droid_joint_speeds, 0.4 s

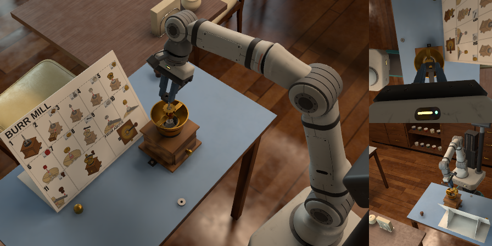R joints -14 16 81 16 82 -88, 553 184 254, -4 28 -96, 99 16 0, 23. Torso joints 329. Camera -115 705 1245, 45 -40 -80, -65 -76 1

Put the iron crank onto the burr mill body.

[0.01, -0.03, 0.09, 0.02, -0.04, -0.03, 0.89, 0.000]
